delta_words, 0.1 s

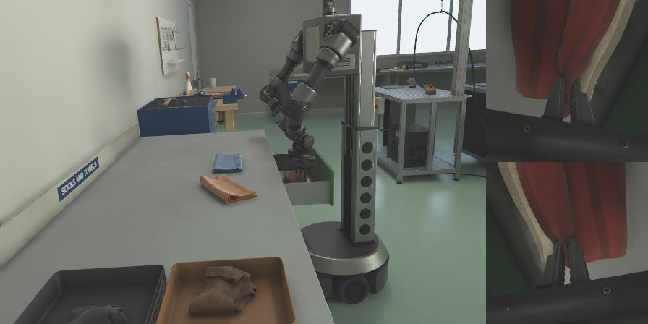R 269 669 2137, -3 100 0, -100 -3 -3, 8. L 275 668 1966, -3 100 0, 100 3 3, 10. Base. Camera 1321, -1 27 96, 100 5 0

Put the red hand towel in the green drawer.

R right 1 tipaway 0 close 4 L right 1 down 1 near 1 tipaway 0 close 5 B500500500
